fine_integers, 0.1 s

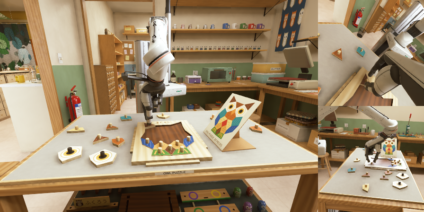R 522 -310 881, -2 1 -100, -97 24 2, 12, tips 21 40 177, 22 85 178, 9 62 94, -14 58 83, -31 58 76. Base. Camera 1107 -564 1119, -85 45 -27, 48 88 -1
52247,-30952,88086,19252,-24709,-361,1172,2096,4043,17683,2207,8509,17837,895,6180,9407,-1445,5848,8325,-3123,5805,7553,0,0,0

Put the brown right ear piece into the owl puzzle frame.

52306,-32548,89756,20893,-23311,-368,2964,2100,3074,17678,2141,9990,17867,888,6227,9800,-1454,5807,8728,-3021,5670,8109,-12,-1,1
